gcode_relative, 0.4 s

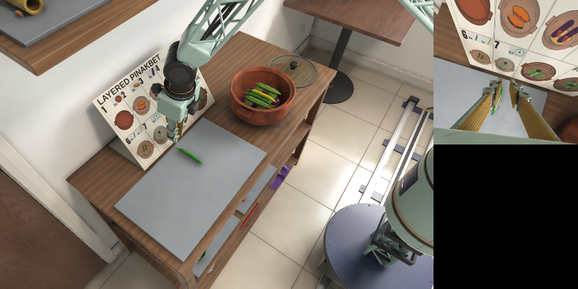R 865 348 868, 19 2 -98, 17 -99 1, 24. Camera 358 786 1703, 35 -47 -81, -81 -59 -1

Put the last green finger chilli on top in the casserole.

G91 G1 X1.4 Y6.3 Z-8.5
